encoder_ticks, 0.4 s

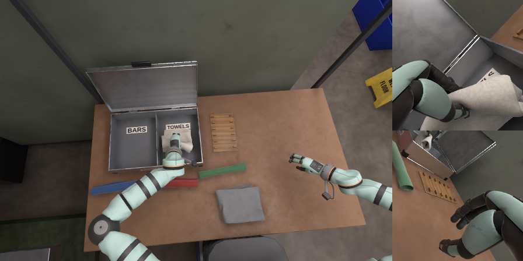R joints 103 96 -119 127 21 -2 70, 455 -240 962, 24 24 -94, 67 66 34, 28, tips 13 19 104, 18 60 105, 3 59 105. L joints 73 71 -73 109 52 -65 94, 595 245 946, 25 1 -97, -97 -1 -25, 4, tips 6 -27 105, 18 -41 105, 3 -45 106. Torso joints 236. Base. Camera 295 191 1891, 34 -3 -94, -8 -100 0
3222,3143,691,3489,2286,2025,2842,28,13,19,104,18,60,105,3,59,105,2880,2850,1223,3283,2641,1305,3122,4,6,-27,105,18,-41,105,3,-45,106,236,0,0,2048

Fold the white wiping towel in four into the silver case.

3220,3142,692,3488,2286,2025,2842,28,12,18,104,18,60,105,3,59,105,2956,2827,1226,3199,2802,1285,3019,0,18,-65,86,15,-18,92,4,-32,99,236,0,0,2048
